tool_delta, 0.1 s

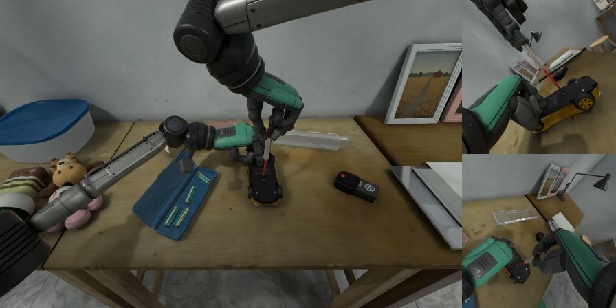R 67 234 320, 3 100 2, 93 -3 36, 3, tips 15 38 124, 24 55 126, 7 56 125, -10 43 56, -22 42 51. L 67 363 379, 59 80 7, -80 59 -6, 0, tips 21 -44 80, 21 -42 122, 6 -44 75, -10 -40 66, -22 -38 60. Base. Head 5 25. Camera 417, -2 67 75, 100 2 0

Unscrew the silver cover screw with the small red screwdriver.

R500500501499499506497t502511497i498493498m500496498r500500500l500500500 L502504505499500500500t500500500i500509495m500500500r500500501l500500500 B500500500 E499500
